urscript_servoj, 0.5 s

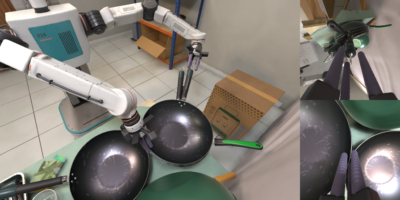R joints 109 -8 41 54 111 50 -20, 810 88 118, 41 11 -90, 79 -54 29, 13. L joints 133 82 25 70 22 -82 -89, 610 560 203, 51 -79 -34, 86 50 14, 41. Torso joints 470. Camera 1013 -45 668, -55 40 -73, 61 80 -1
servoj([1.8997, -0.1364, 0.7112, 0.9509, 1.9317, 0.8757, -0.3472]) # right
rq_move(226) # right
servoj([2.3149, 1.4308, 0.4376, 1.2176, 0.3847, -1.4357, -1.5531]) # left
rq_move(165) # left
set_torso([0.470])

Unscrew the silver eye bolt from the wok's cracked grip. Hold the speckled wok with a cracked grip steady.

servoj([1.8986, -0.1442, 0.7060, 0.9470, 1.9265, 0.8823, -0.3599]) # right
rq_move(254) # right
servoj([2.3034, 1.4432, 0.4633, 1.2222, 0.3658, -1.4349, -1.7266]) # left
rq_move(253) # left
